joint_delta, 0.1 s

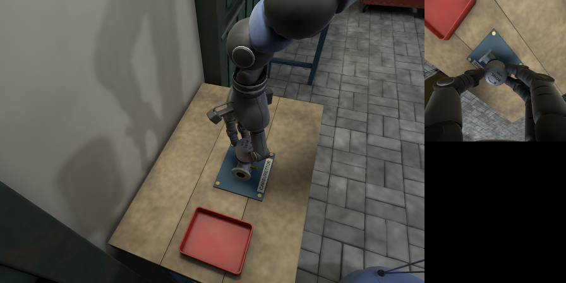R joints 146 10 -143 109 -37 40 -137, 716 -44 111, 0 0 -100, 76 -65 0, 39, tips 0 -32 177, 15 29 178, -15 30 178. Torso joints 512. Camera 589 300 599, 33 -52 -79, -89 -45 -8

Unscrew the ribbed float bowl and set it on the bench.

R491511517499474496493503t500498500i500502500m500502500
